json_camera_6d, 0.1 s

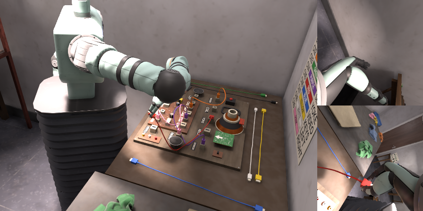R -23 29 1032, -37 68 64, -41 50 -77, 8, tips 12 25 105, 13 54 106, 5 37 53. L -333 -21 1605, 93 -36 -2, -12 -25 -96, 81, tips 13 10 103, 18 -89 104, 3 -90 105. Base. Camera 1613, 4 -82 -56
{"right": {"position": [-0.023, 0.029, 1.032], "rotation": [0.833, 0.544, -0.096, -0.411, 0.495, -0.765], "gripper": 0.008, "thumb": [0.012, 0.025, 0.105], "index": [0.013, 0.054, 0.106], "middle": [0.005, 0.037, 0.053]}, "left": {"position": [-0.333, -0.021, 1.605], "rotation": [-0.338, -0.899, 0.278, -0.120, -0.252, -0.960], "gripper": 0.081, "thumb": [0.013, 0.010, 0.103], "index": [0.018, -0.089, 0.104], "middle": [0.003, -0.090, 0.105]}, "base": [0.000, 0.000, 0.000]}

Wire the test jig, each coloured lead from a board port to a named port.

{"right": {"position": [-0.041, 0.073, 1.044], "rotation": [0.842, 0.527, 0.119, -0.220, 0.536, -0.815], "gripper": 0.001, "thumb": [0.014, 0.041, 0.100], "index": [0.016, 0.038, 0.100], "middle": [0.005, 0.037, 0.053]}, "left": {"position": [-0.333, -0.021, 1.605], "rotation": [-0.338, -0.899, 0.278, -0.120, -0.252, -0.960], "gripper": 0.081, "thumb": [0.013, 0.010, 0.103], "index": [0.018, -0.089, 0.104], "middle": [0.003, -0.089, 0.105]}, "base": [0.000, 0.000, 0.000]}
